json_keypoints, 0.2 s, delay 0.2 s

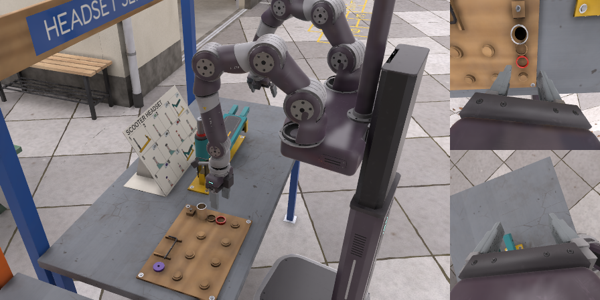R 451 -375 212, 2 -54 -84, -100 -2 0, 94. L 306 245 94, 0 -1 -100, -6 -100 1, 55. Base. Camera -263 1145 1008, 43 -71 -55, -86 -51 -1
{"right": {"points": [449.1, -310.1, 312.5, 507.8, -373.7, 211.8, 394.1, -376.2, 211.3]}, "left": {"points": [306.0, 245.5, 213.6, 304.1, 207.6, 93.8, 308.5, 282.0, 93.4]}, "base": [0.0, 0.0, 0.000]}

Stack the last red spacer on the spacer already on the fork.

{"right": {"points": [449.1, -310.3, 312.5, 507.9, -373.8, 211.7, 394.1, -376.3, 211.2]}, "left": {"points": [297.6, 252.2, 175.2, 298.1, 214.7, 55.3, 298.5, 289.3, 55.2]}, "base": [-0.2, 0.0, 0.000]}
